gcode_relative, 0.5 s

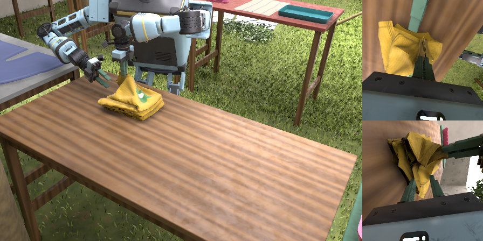R 390 -131 92, 37 85 -37, 15 34 93, 35. L 376 -49 143, 0 0 -100, -97 24 0, 4. Base. Camera 1840 501 881, -83 -15 -54, -20 98 3

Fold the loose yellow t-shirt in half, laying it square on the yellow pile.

T1 G91 G1 X1.2 Y4.4 Z-0.1 A3.0 B3.0 C-1.6 S38.2
T2 G91 G1 X-3.6 Y0.8 Z6.6 A0.0 B0.0 C0.0 S0.0
